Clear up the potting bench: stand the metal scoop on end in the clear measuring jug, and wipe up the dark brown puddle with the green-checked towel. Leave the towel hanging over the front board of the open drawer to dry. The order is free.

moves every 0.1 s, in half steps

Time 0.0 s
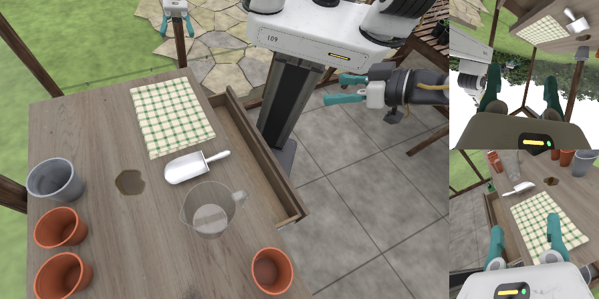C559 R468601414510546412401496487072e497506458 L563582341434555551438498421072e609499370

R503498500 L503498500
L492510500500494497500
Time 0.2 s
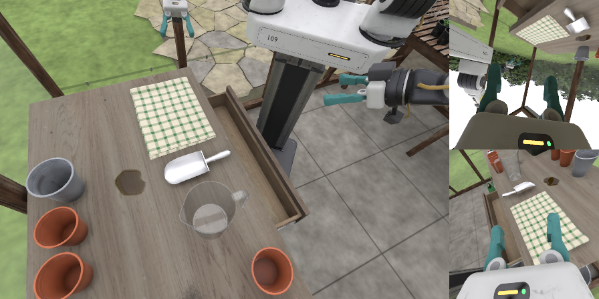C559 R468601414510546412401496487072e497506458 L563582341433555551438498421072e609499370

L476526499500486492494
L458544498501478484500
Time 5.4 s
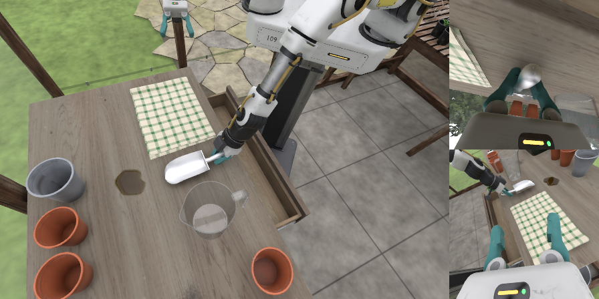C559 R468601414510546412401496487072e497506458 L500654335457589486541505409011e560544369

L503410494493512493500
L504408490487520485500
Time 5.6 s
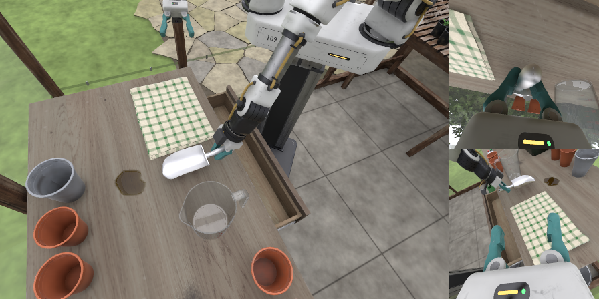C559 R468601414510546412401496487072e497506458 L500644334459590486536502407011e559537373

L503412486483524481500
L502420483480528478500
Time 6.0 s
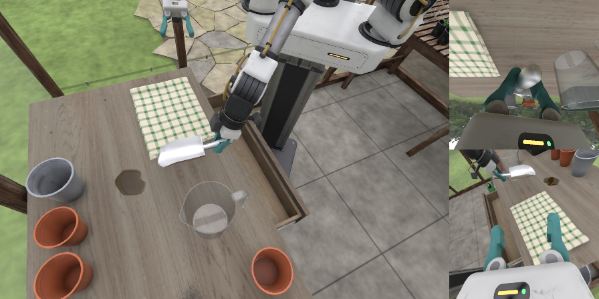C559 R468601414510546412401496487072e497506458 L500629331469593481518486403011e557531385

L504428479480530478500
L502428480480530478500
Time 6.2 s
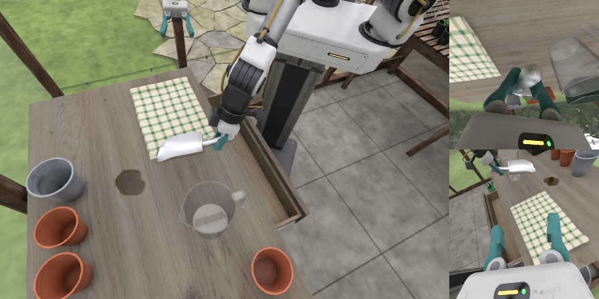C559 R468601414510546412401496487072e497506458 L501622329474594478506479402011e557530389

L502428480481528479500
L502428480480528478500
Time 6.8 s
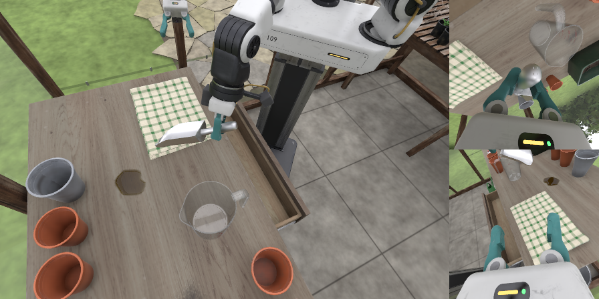C559 R468601414510546412401496487072e497506458 L501602322487593466472464411011e557528395

L502440477481528479500e495510514
L502442474481528479500e493512510
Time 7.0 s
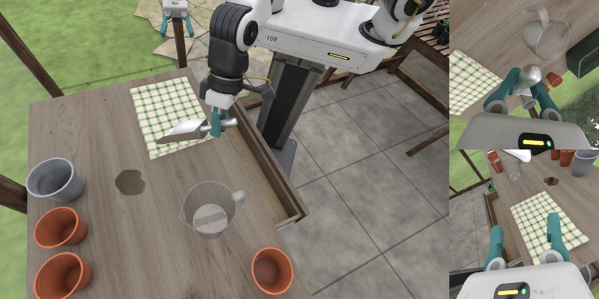C559 R468601414510546412401496487072e497506458 L501597320490592462461461417011e556528397

L502446472481530479500e492516509
L501452470480530478500e490518504
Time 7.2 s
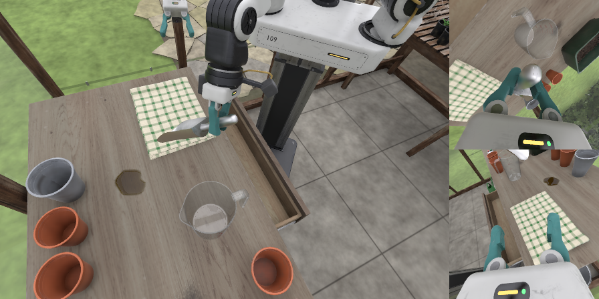C559 R468601414510546412401496487072e497506458 L501592317493590457449460424011e556530398

L499456469480530478500e492520500
L501458467481530479500e491520497
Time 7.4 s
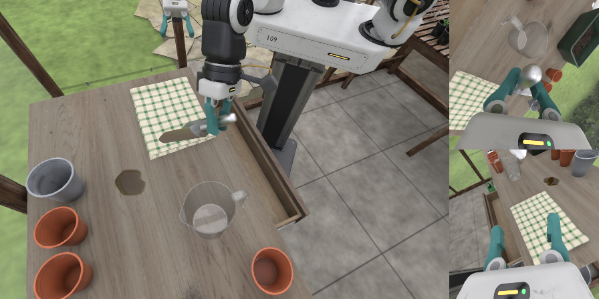C559 R468601414510546412401496487072e497506458 L500588314495587452439459432011e555531398

L502460466481528479500
L501464465481528479500
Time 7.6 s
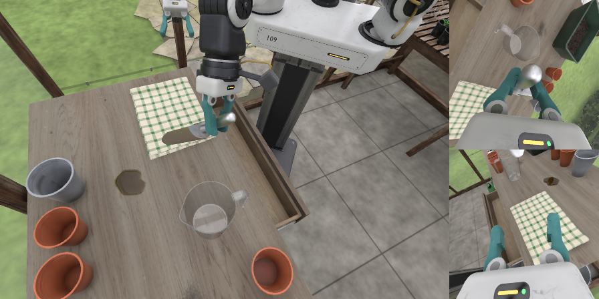C559 R468601414510546412401496487072e497506458 L500584311497585447430460441011e554533397

L501468462481528479500e494518489
L499470460481530479500e494518489
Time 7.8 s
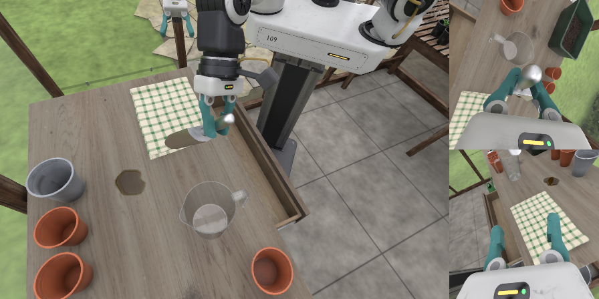C559 R468601414510546412401496487072e497506458 L500581307498582442422463450011e554534396

L499474460481530479500e494520489
L499478460481530479500e495520487
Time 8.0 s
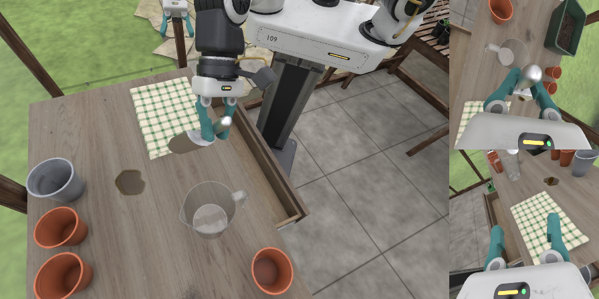C559 R468601414510546412401496487072e497506458 L499579303497578438414466461011e553536395

L500482456481530479500
L499484455480530481500
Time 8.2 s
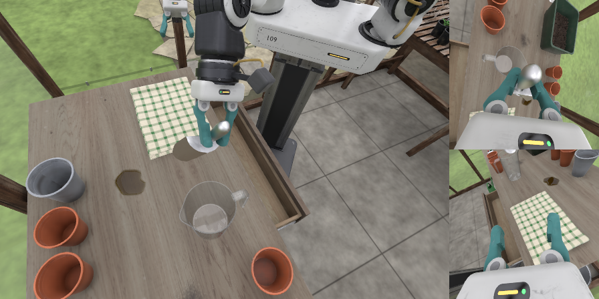C559 R468601414510546412401496487072e497506458 L499578298497574433409471472011e553538393

L500486453480530481500
L499488455481530479500e497522480
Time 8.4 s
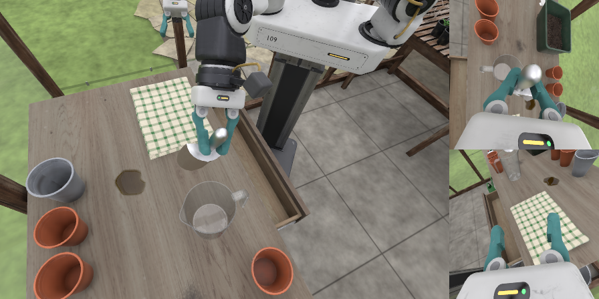C559 R468601414510546412401496487072e497506458 L499577294494570429404476483011e553539391

L499490455480530478500
L496490455480530478500
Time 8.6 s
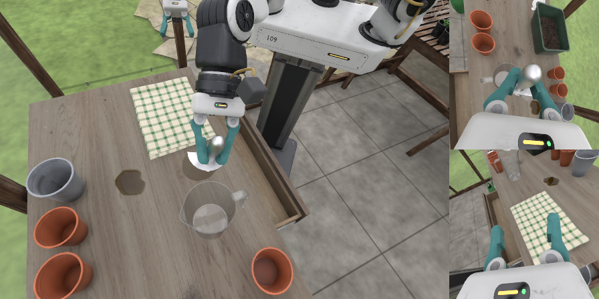C559 R468601414510546412401496487072e497506458 L498576289493566425402483494011e553541389

L498490456481528479500
L499488458483528481500
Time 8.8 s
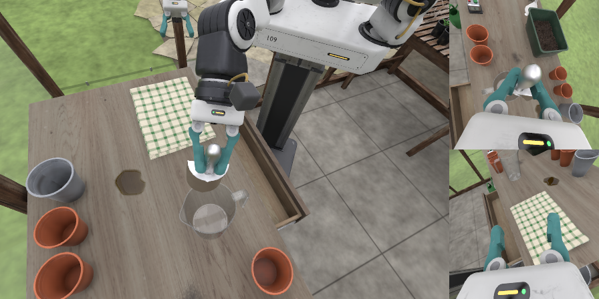C559 R468601414510546412401496487072e497506458 L498575285490562422401490505011e553543386

L501490465485524483500
L499492475488518489500
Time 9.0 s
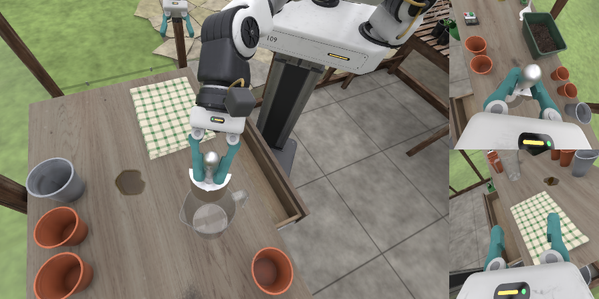C559 R468601414510546412401496487072e497506458 L497574281487559420401496513011e553543384

L503494486493510493500
L501496496
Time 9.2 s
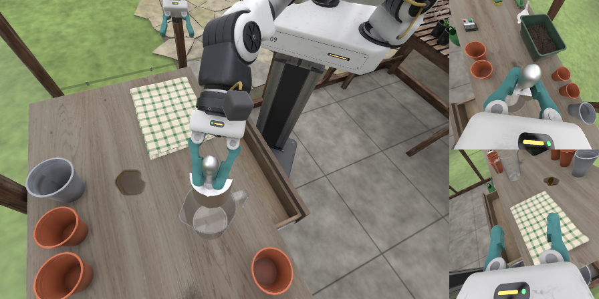C559 R468601414510546412401496487072e497506458 L497574280486557419401498516011e554543383

hold
hold
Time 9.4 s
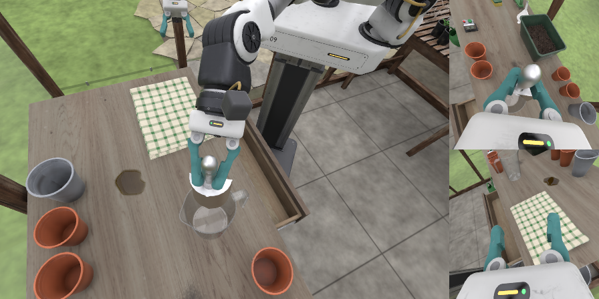C559 R468601414510546412401496487072e497506458 L497574280486557419401498516011e554544383

hold
hold
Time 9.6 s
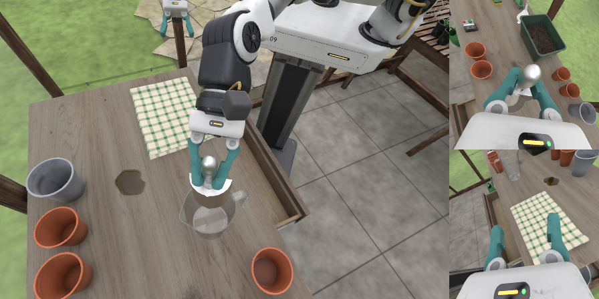C559 R468601414510546412401496487072e497506458 L497574280486557419401498516011e554544383

hold
L506496503
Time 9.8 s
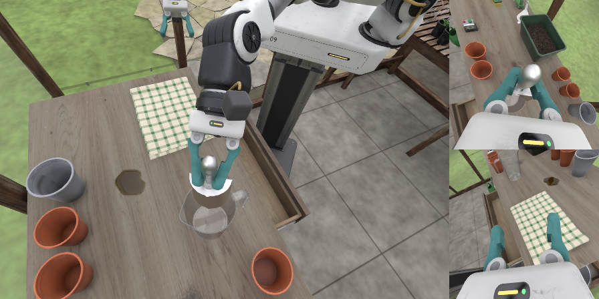C559 R468601414510546412401496487072e497506458 L497574280486557419401498516011e554544383

hold
hold
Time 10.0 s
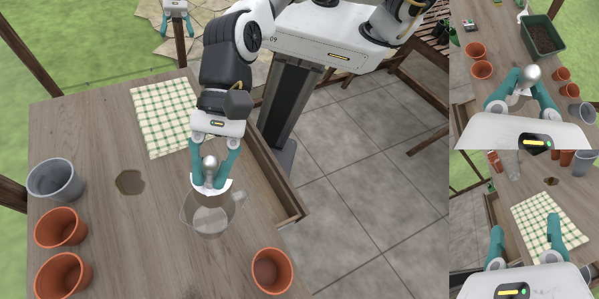C559 R468601414510546412401496487072e497506458 L497574280486557419401498516011e554543383

hold
L503524500
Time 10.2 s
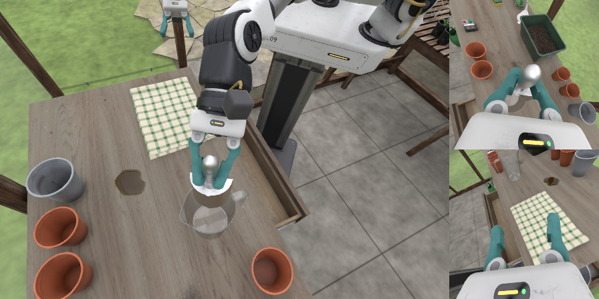C559 R468601414510546412401496487072e497506458 L497574280486557419401498516011e554543383

L503554497
L501582496501500499500
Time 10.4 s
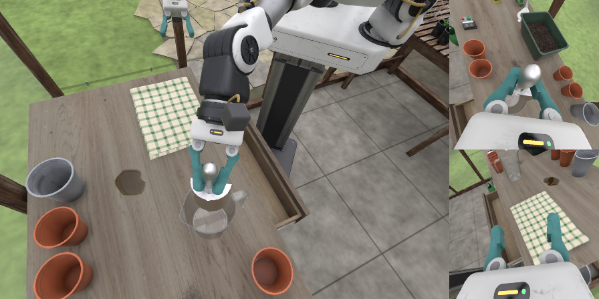C559 R468601414510546412401496487072e497506458 L497581279486557419401498516011e553546383

L503594494
L501600493
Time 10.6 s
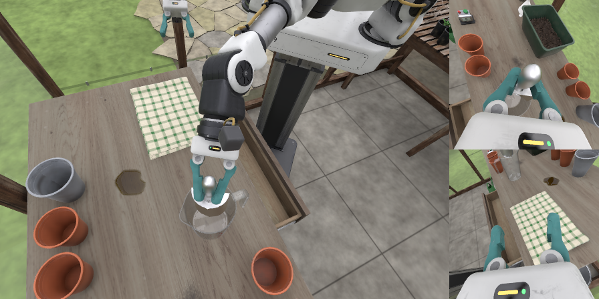C559 R468601414510546412401496487072e497506458 L497590278487558420401499515011e553550382

L503600494500502497500
L501592496
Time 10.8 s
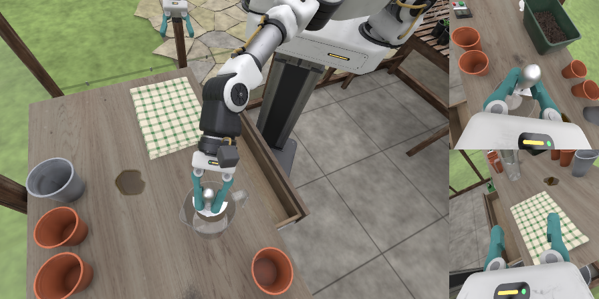C559 R468601414510546412401496487072e497506458 L497600278487558419401500516011e553556380

L503580497
L501558499
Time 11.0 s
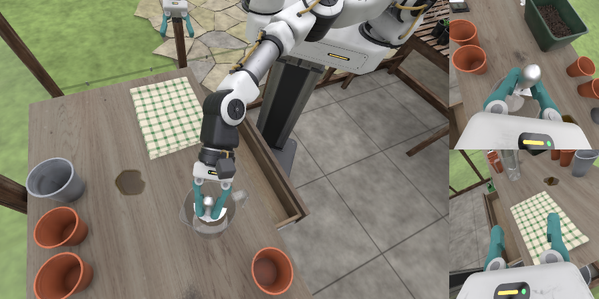C559 R468601414510546412401496487072e497506458 L497608277487558419401500516011e554562378

L503544500
L501534501
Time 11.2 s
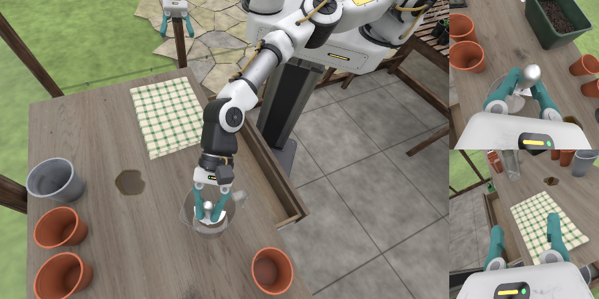C559 R468601414510546412401496487072e497506458 L497612277487558420401500516011e555565376

L504530501500500500535
L504520501
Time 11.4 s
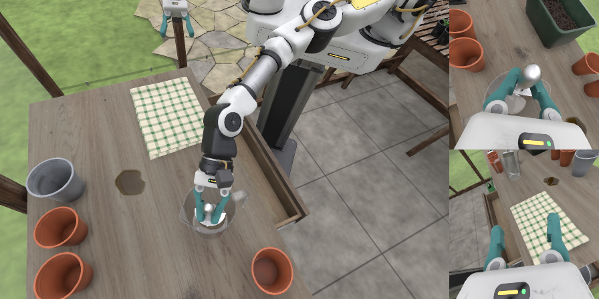C559 R468601414510546412401496487072e497506458 L497615277487558420401501516011e556567375

hold
hold
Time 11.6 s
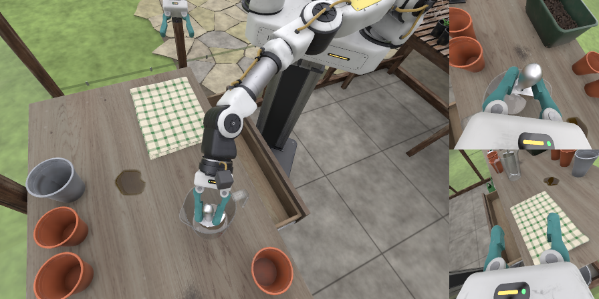C559 R468601414510546412401496487072e497506458 L497616277487558420401501516030e556568375

hold
hold
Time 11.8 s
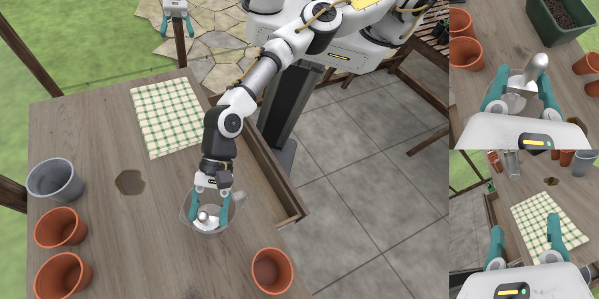C559 R468601414510546412401496487072e497506458 L497616277487558420401501516046e556568375

hold
hold
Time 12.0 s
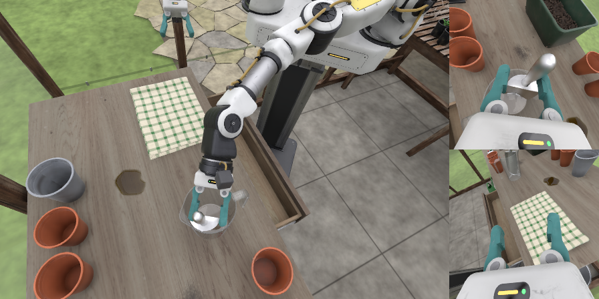C559 R468601414510546412401496487072e497506458 L497616277487558420401501516046e556568375

R494508500504510498500 L506472523
R484518499508520494500 L511444544500500500504e466460579
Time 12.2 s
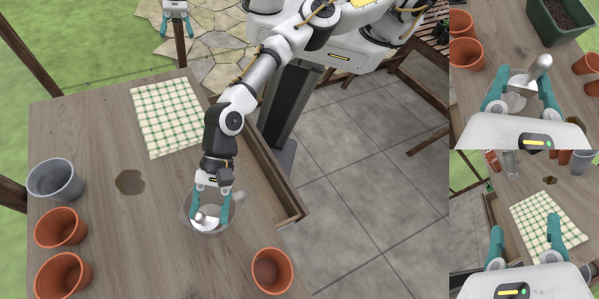C559 R467602414507547412400497491072e497506458 L497613279487558420401500517046e555567377

R476526499514530491500 L524422562e463432603
R472530498515534490500 L542414560500496500507
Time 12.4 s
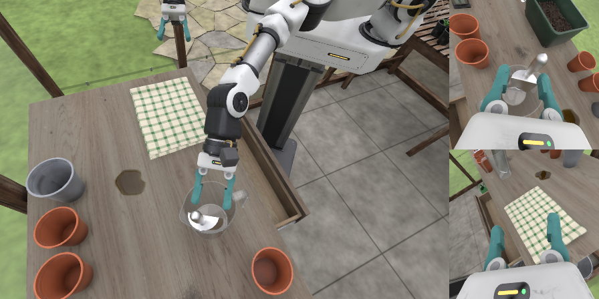C559 R464605414500551414400501501072e496506458 L499605285486558420401500517046e551561387

R472534495518536490500 L573428537500494500500
R470538494518536490500 L601446508500492500509
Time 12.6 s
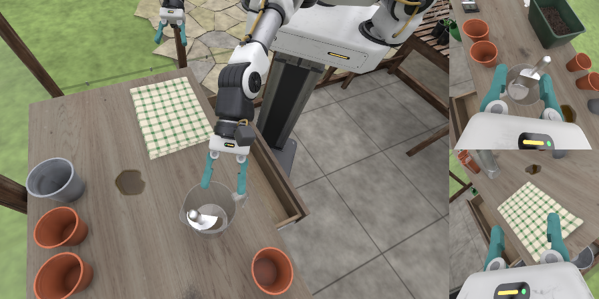C559 R461609413492556418401504513072e495506458 L506599288488558419401500515055e550552395

R470540494518536490500 L619462486501492499500
R472542492518538490500 L621468483501492499500
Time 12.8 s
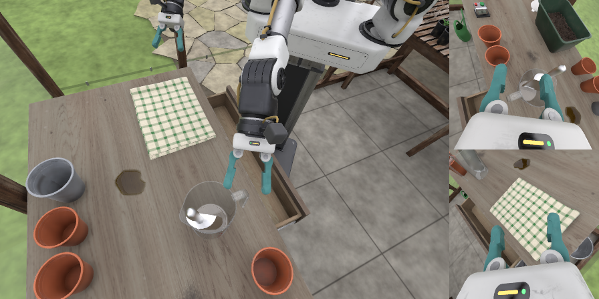C559 R458613412484561422403507525072e494507457 L517595286490558419401500513055e551544397

R473544494518538490500 L623472485501492499500
R472546495518538490500 L624474486500490500504
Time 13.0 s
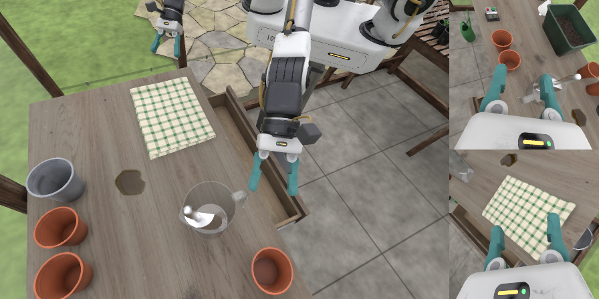C559 R455618412478566429407508537072e492508457 L529593285492558419401500510059e553535397

R474546495518536490500 L626476485500490500500
R480548492518536490500 L627480483500490500500
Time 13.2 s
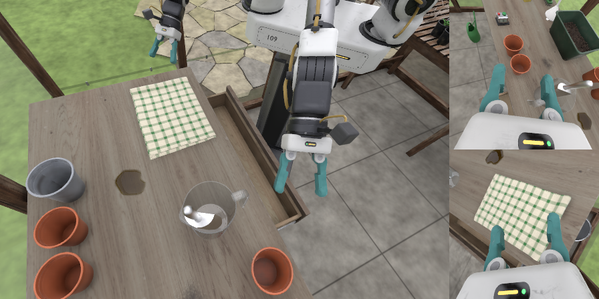C559 R452622411472571436413509548072e490510456 L540591284494558419400500507059e557527395

R487548490518536490500e470518465 L626484485501492499500
R491548489520538488500e464510410 L626488485501492499500
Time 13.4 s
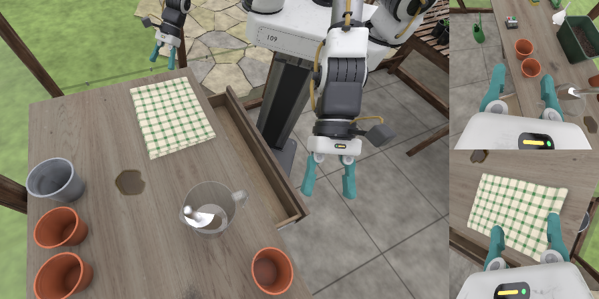C559 R451628410468576443420510559072e487512455 L552589282496558419400500505059e562519391

R493548490518538490500e463508376 L624492483500492500500
R493546490520538491500e470514375 L617494482500492500500e563452455
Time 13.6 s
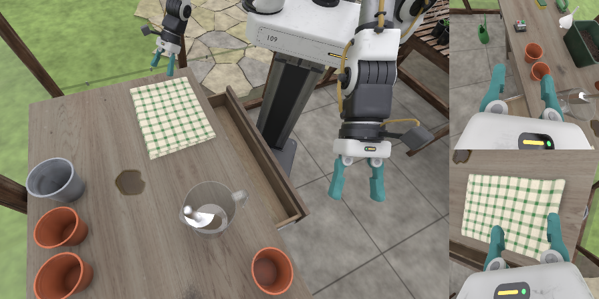C559 R450632409465580452428509569072e483513443 L564589280498558419400500502059e569513386

R496548493520538491500e479522392 L600496485500494500500
R498548496518536490500e486526398 L576496493500494500500
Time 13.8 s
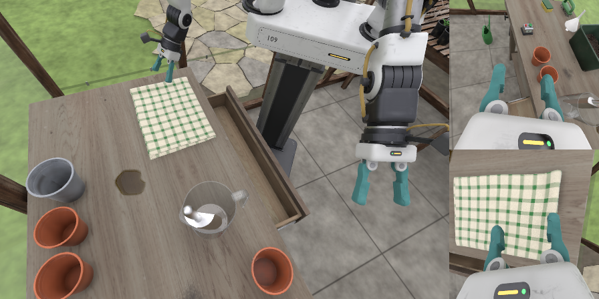C559 R450637408462584462437507578072e481515433 L573589279500558419400500500059e575509382

R499550499518536490500e491532400 L544498498
R497548497518534490500e496534402 L518498501
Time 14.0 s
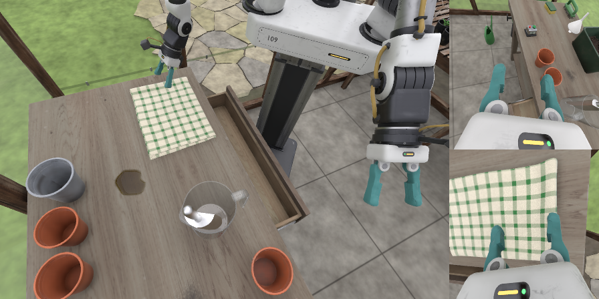C559 R450642408462588471447505585072e480518424 L576589279501558419400500499059e578507380

R498542496515530493500e502532414
R500530497513524495500e507526429
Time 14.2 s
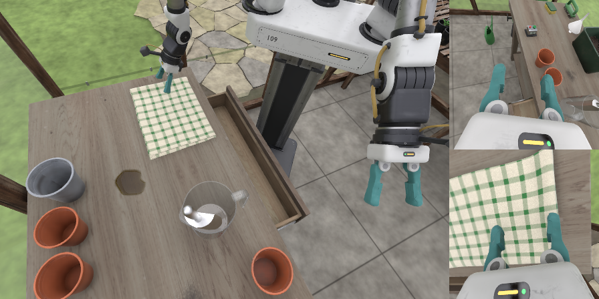C559 R449647408462590479455502589072e480522416 L576589279501558419400500499059e578507380

R501516499e508516455
Re505506477
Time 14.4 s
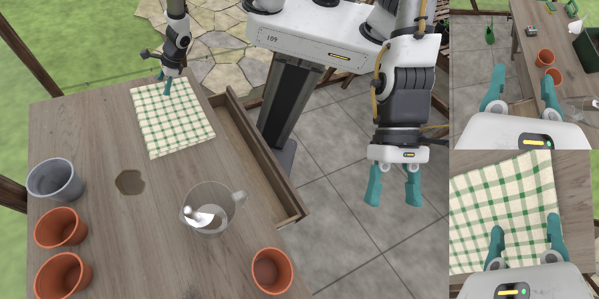C559 R449648407462591482459500591072e480523411 L576589279501558419400500499059e578507380

hold
L503498503
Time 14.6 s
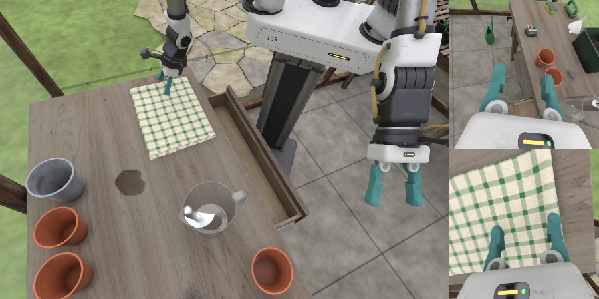C559 R449648407461591482459500591072e481524410 L576589279501558419400500499059e578507380

hold
hold
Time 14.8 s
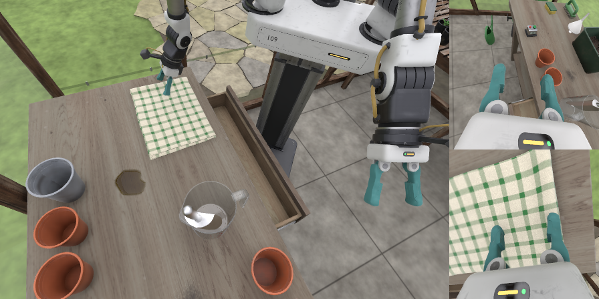C559 R449648407461591482459500591072e481524410 L576589279501558419400500499059e578507380

L503500500
R503496503 L503500500
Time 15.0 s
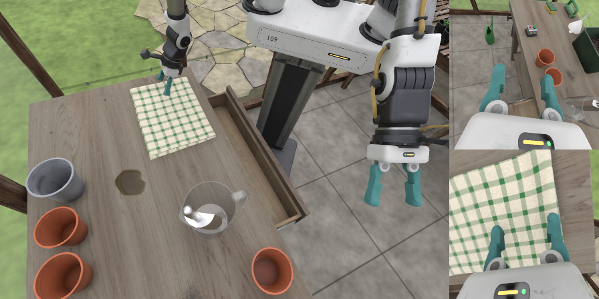C559 R449648407461591482459500591072e481524410 L576589279501558419400500499059e578507380

L503500500
R503496503
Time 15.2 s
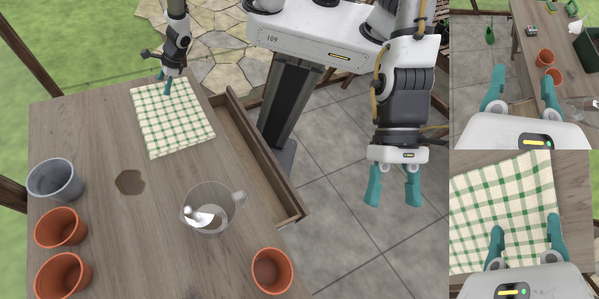C559 R449648408461591482459500591072e481523410 L576589279501558419400500499059e578507380

hold
hold
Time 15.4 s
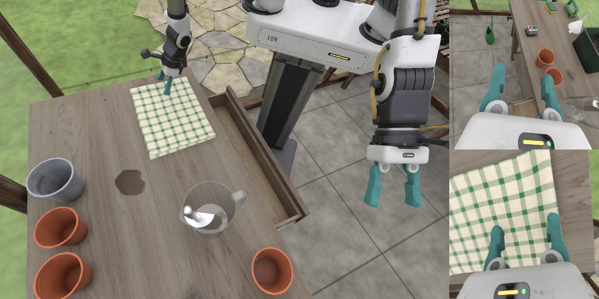C559 R449648408461591482459500591072e481523410 L576589279501558419400500499059e578507380

R500514500e497518486
R497530497e492534473
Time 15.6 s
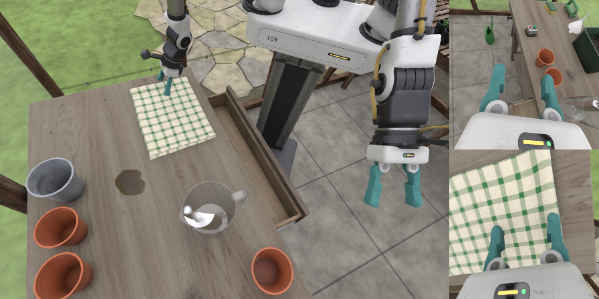C559 R449650408461591483459500591072e481524410 L576589279501558419400500499059e578507380

R494540497e492544465
R493534496e495540468
